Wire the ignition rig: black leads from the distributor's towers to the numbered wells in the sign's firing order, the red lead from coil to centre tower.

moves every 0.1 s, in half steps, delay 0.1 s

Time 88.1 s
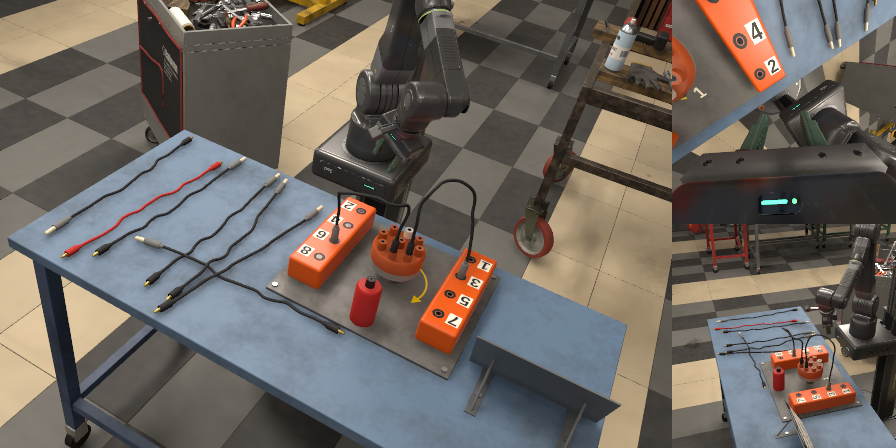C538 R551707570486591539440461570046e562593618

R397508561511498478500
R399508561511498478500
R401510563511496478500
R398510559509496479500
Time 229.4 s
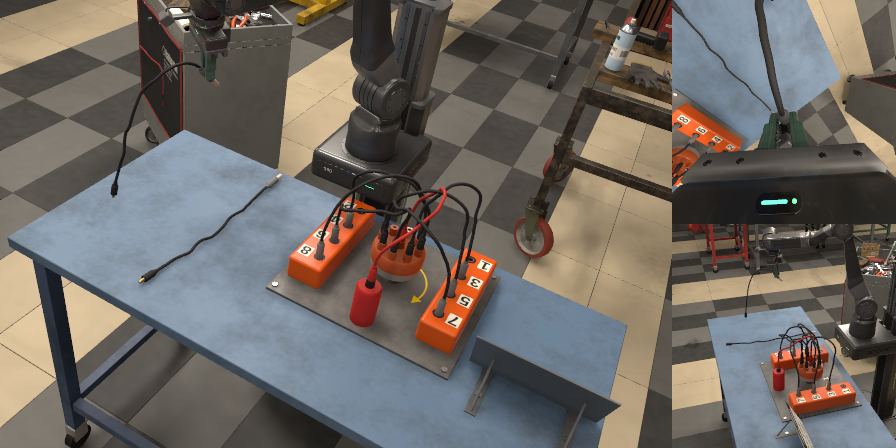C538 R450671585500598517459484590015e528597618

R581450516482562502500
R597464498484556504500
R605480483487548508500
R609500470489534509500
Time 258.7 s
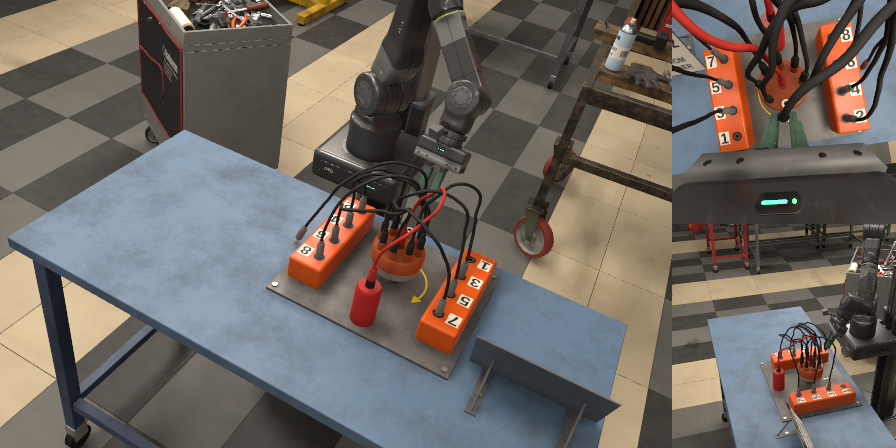C538 R575710537477591465418501557014e569593620

R484524488
hold
R496498502500500500500
hold
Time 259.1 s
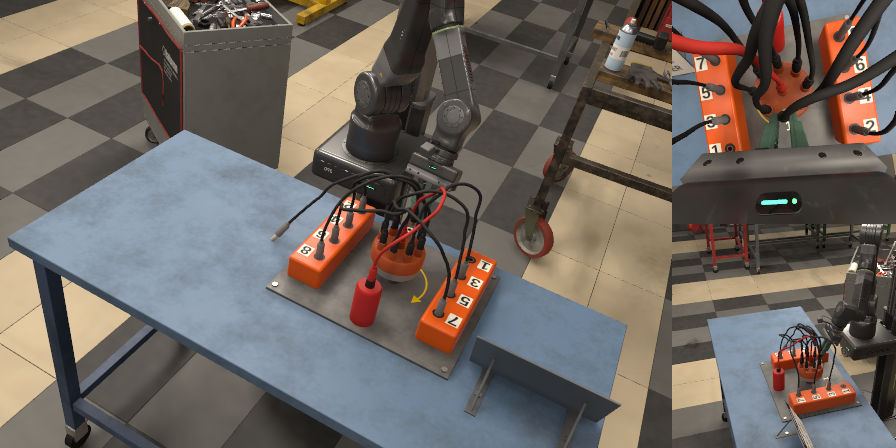C538 R572717534477591465417501556014e571595613

R498500500
hold
R496502500500500502500
R494508501502500504500
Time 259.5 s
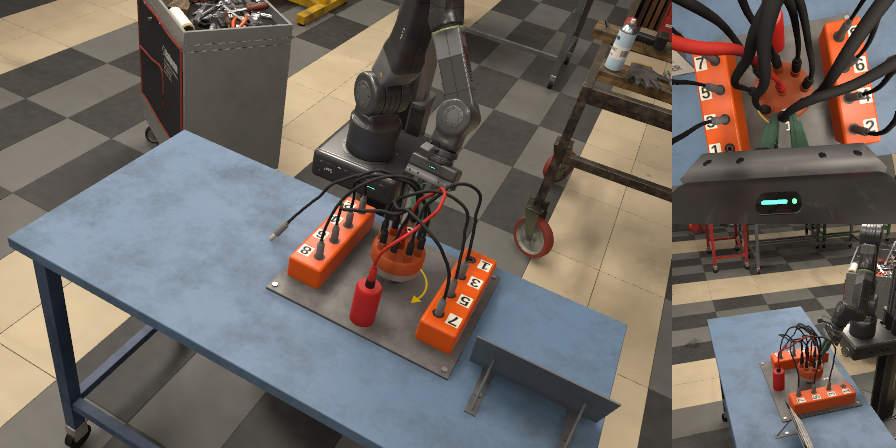C538 R572717534477591465417501556014e571595613

R494512501502500504500
R498512500
R498512500
R498512500
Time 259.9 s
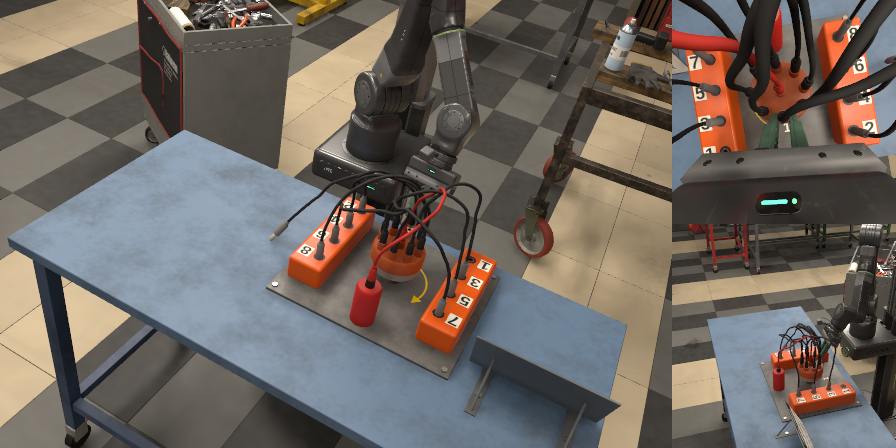C538 R571719534475591466417498556014e572596610

R498508502
hold
R498502502
hold
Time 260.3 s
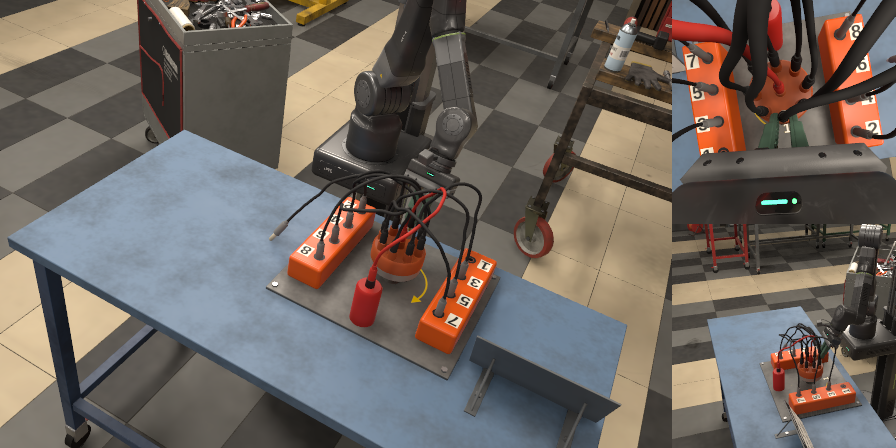C538 R571721534475591466417498556014e573597609

hold
R500504502
R500512502
R498518500
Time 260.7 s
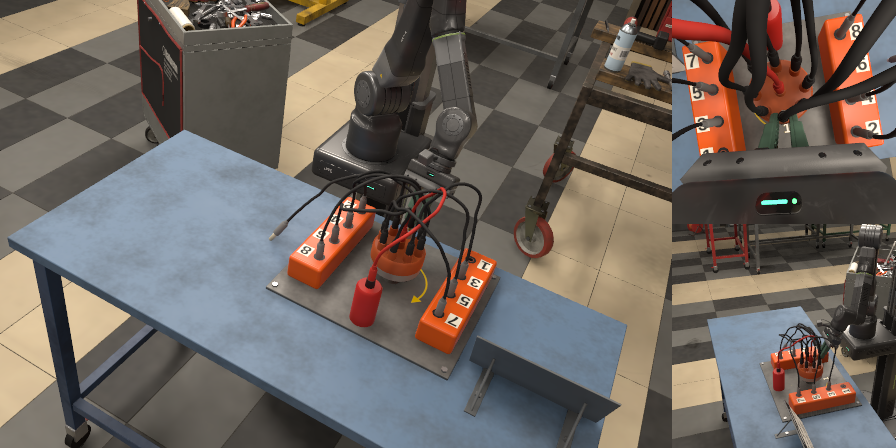C538 R571721534475591466417498556014e573597609

R498520500
R498520502
R498524502
R498522500
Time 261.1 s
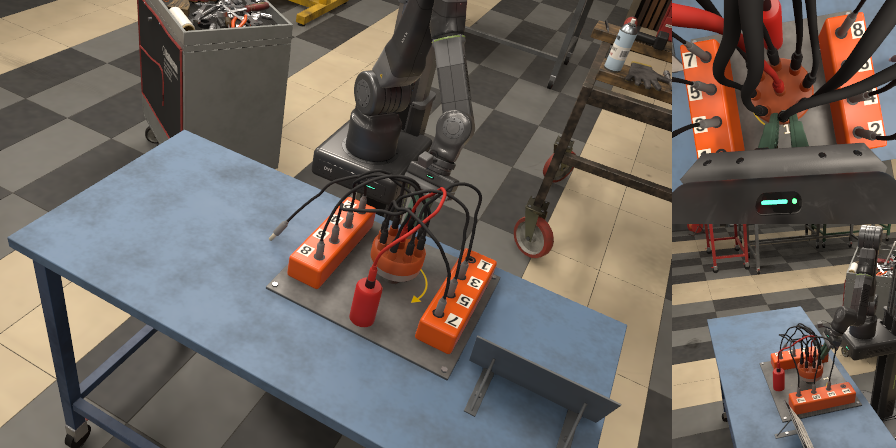C538 R571723534475590465417499556014e574597607

hold
hold
R498510502
R498504502504500500511
